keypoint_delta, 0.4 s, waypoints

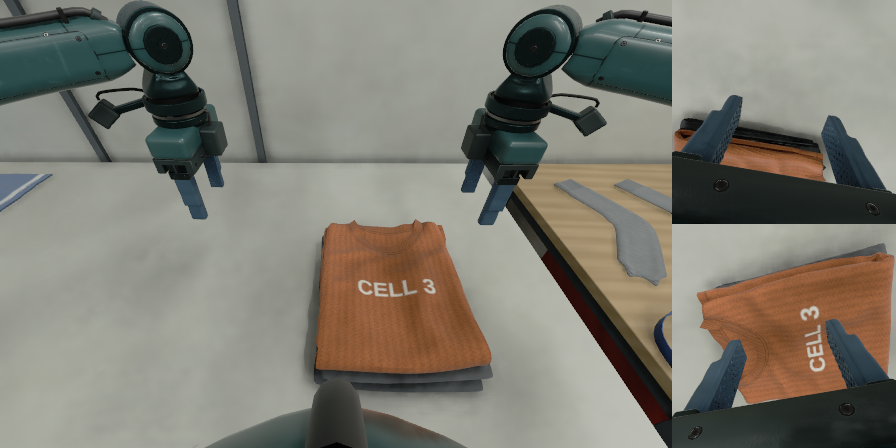R 218 274 358, 0 100 -1, -1 -1 -100, 70. L -199 272 369, -3 100 1, 2 -1 100, 70. Base. Head 0 42. Camera 1335, 0 67 74, 100 0 0

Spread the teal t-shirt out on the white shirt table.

R500500500 L500500500 B492545500 E500500
